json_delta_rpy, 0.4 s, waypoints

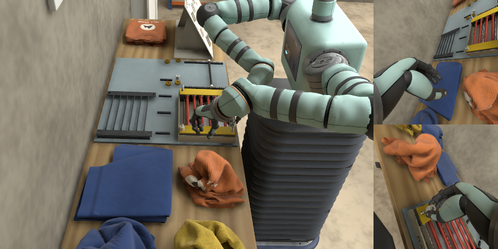R 263 84 93, 1 1 -100, 87 50 1, 8, tips 13 29 104, 20 51 105, 5 49 105. L 393 326 259, 0 -1 -100, -77 64 -1, 19, tips 12 -23 105, 20 -55 105, 5 -55 105. Base. Camera 480 1065 927, -4 -75 -66, -100 1 5

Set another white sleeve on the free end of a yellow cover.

{"right": {"position": {"x": 0.0, "y": 0.0, "z": -6.1}, "grip": 0.00, "thumb": {"thumb_x": 0.0, "thumb_y": 10.1, "thumb_z": -3.0}, "index": {"index_x": -0.8, "index_y": -6.0, "index_z": -2.0}, "middle": {"middle_x": -0.1, "middle_y": -5.0, "middle_z": -2.0}}, "left": {"thumb": {"thumb_x": -0.1, "thumb_y": -0.1, "thumb_z": 0.0}, "index": {"index_x": 0.0, "index_y": 0.4, "index_z": 0.0}, "middle": {"middle_x": 0.0, "middle_y": 0.5, "middle_z": 0.0}}}
